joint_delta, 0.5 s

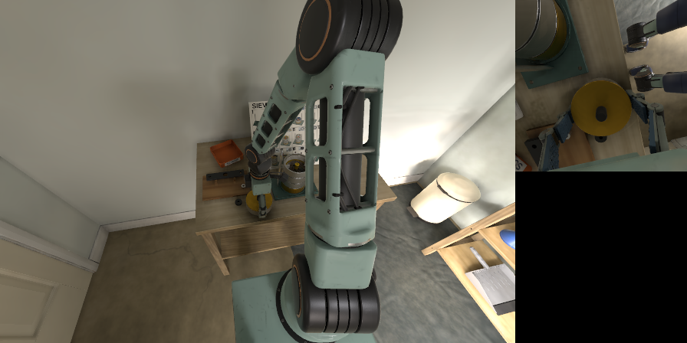R joints 11 34 20 129 -30 22 -56, 393 45 23, 0 0 -100, -100 -1 0, 103. Torso joints 341. Base. Head -10 50. Camera -4 122 692, 63 -11 -77, -17 -98 0

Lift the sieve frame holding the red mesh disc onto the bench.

R499502498500499497501522 B500500500
